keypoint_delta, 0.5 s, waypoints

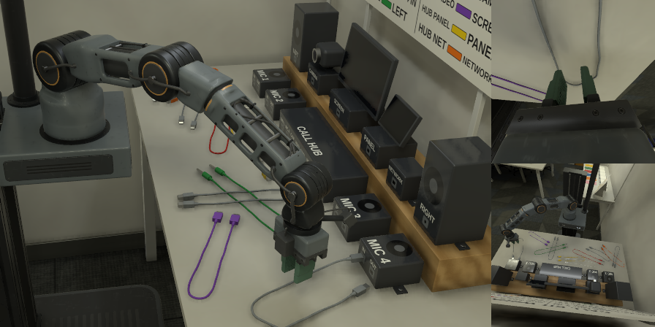R 131 809 966, 0 100 0, 56 0 -83, 27. Base. Camera 889, 2 51 86, 100 -4 0

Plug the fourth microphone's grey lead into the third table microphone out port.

R500500500501500500500500500 B525500498
